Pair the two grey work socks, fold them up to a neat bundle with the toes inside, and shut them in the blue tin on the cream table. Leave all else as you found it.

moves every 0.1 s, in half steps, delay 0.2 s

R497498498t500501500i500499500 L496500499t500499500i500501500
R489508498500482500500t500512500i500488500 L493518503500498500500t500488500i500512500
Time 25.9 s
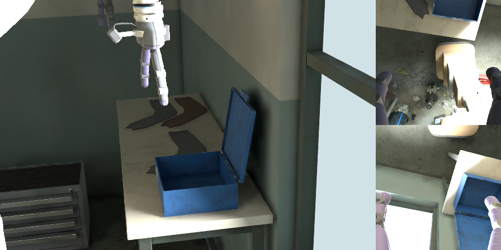C520 R478578516500600500467500594126t500426646i500574647e439507474 L444555592500600500533500406126t500575646i500426647e388496584

R480526498500452500500 L491546513501494498500i500512500e493508566
R471536500500432500500t500510499i500490499 L492562519502494497500t500490500i500511500e485510582
R468538500500428500500t500507499i500490499 L490564518501494496500t500493500i500511500e486512573
R468538500500426500500t500506500i500489500 L491562516501492496500t500494500i500511500e491518562
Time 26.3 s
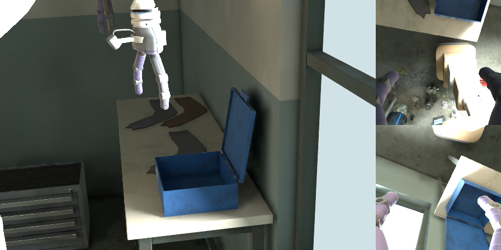C520 R475583516500600499440500580107t500438646i500561647e440507471 L443563595500600501536501407107t500562646i500438647e386497596

R470540498500426500500t500506500i500488500 L491566516501492496500t500495500i500511500e499526555
R472538498502426501500t500506500i500488500 L491566516501494496500t500494500i500511500
R472538498502426501500t500507500i500488500 L490566518502494497500t500493500i500511500
R471538500500426500500t500508500i500488500 L492566519502492497500t500492500i500511500
